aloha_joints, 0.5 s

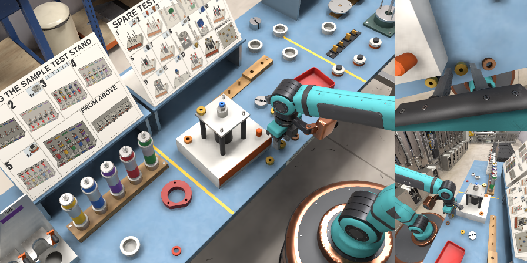R joints 5 -24 135 0 70 -166, 387 -27 29, 0 0 -100, -32 -95 0, 38. Camera 134 782 1216, 35 -49 -80, -86 -50 -7
[0.081, -0.425, 2.350, -0.003, 1.216, -2.892, 0.35]

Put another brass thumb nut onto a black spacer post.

[0.088, -0.419, 2.365, 0.006, 1.195, -2.902, 0.00]
